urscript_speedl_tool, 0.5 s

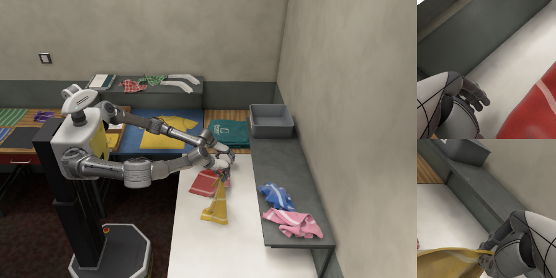R 69 1149 1188, 8 100 3, 94 -9 34, 0, tips 19 54 131, 28 65 138, 3 49 134, -11 49 131. L 114 1414 1610, 17 99 -4, -96 17 21, 69, tips 12 -8 134, 25 -94 135, 6 -94 135, -12 -94 131. Base. Camera 1485, 0 61 80, 100 0 0

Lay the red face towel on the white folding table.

speedl(in_tool([0.000, 0.000, 0.000, 0.00, 0.00, 0.00]), a=5) # right
rq_move(255) # right
set_thumb([0.000, 0.000, 0.000]) # right
set_index([0.000, 0.000, 0.000]) # right
set_middle([0.000, 0.000, 0.000]) # right
set_ring([0.000, 0.000, 0.000]) # right
speedl(in_tool([0.000, 0.002, -0.002, 0.00, 0.00, 0.00]), a=5) # left
rq_move(83) # left
set_thumb([0.000, 0.000, 0.000]) # left
set_index([0.000, 0.000, 0.000]) # left
set_middle([0.000, 0.000, 0.000]) # left
set_ring([0.000, 0.000, 0.000]) # left
set_base([0.000, 0.000, 0.000])
